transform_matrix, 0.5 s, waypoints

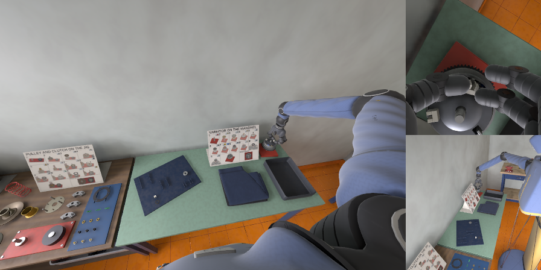R 727 -854 898, 6 -24 -97, -94 -33 2, 11, tips 0 -16 159, 15 23 165, -15 13 160. Base. Camera 135 -35 1735, 69 -21 -69, -29 -96 -1
matrix: 0.324 -0.944 0.063 0.727 -0.914 -0.330 -0.235 -0.854 0.243 0.019 -0.970 0.898; gripper: 0.011; thumb: 0.000 -0.016 0.159; index: 0.015 0.023 0.165; middle: -0.015 0.013 0.160
base: 0.000 0.000 0.000

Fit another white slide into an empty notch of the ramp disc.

matrix: 0.492 -0.863 0.110 0.736 -0.835 -0.504 -0.220 -0.853 0.245 0.016 -0.969 0.897; gripper: 0.009; thumb: 0.000 -0.015 0.159; middle: -0.015 0.010 0.159
base: 0.000 0.000 -0.001
